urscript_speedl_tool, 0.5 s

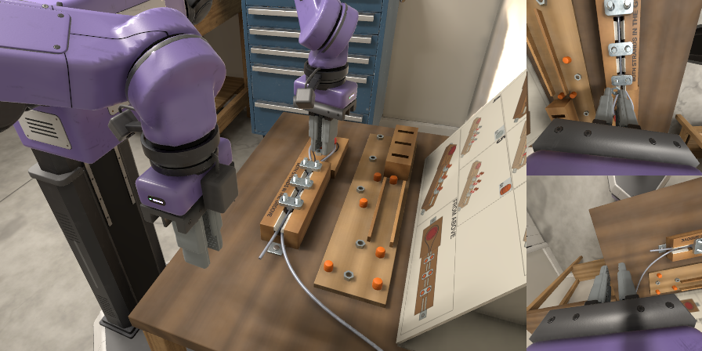R -85 329 307, 0 100 0, 43 0 90, 18. L 87 392 605, 0 100 0, -79 0 61, 12. Base. Camera 472, -3 60 80, 100 5 0

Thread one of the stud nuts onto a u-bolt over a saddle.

speedl(in_tool([0.000, 0.000, 0.000, 0.00, 0.00, 0.00]), a=5) # right
rq_move(207) # right
speedl(in_tool([0.008, -0.001, 0.030, 0.00, 0.00, 0.00]), a=5) # left
rq_move(255) # left
set_base([0.000, 0.000, 0.000])
